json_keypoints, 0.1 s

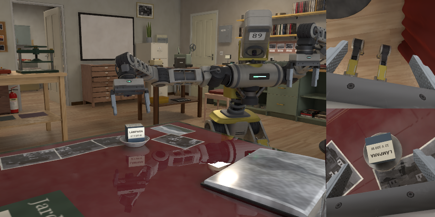R 387 -707 118, 55 2 -83, 3 -100 -1, 110. L 430 -15 202, 0 0 -100, 0 -100 0, 110. Camera 1406 -872 323, -95 26 -19, 27 96 0
{"right": {"points": [320.6, -709.3, 217.7, 385.2, -641.6, 118.4, 388.7, -771.5, 117.2]}, "left": {"points": [429.8, -15.0, 322.0, 429.9, -80.0, 202.0, 429.6, 50.0, 201.9]}}

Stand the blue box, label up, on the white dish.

{"right": {"points": [311.1, -710.2, 242.7, 375.7, -642.3, 143.5, 379.3, -772.3, 142.1]}, "left": {"points": [429.9, -15.4, 321.8, 430.0, -80.5, 201.9, 429.8, 49.5, 201.8]}}
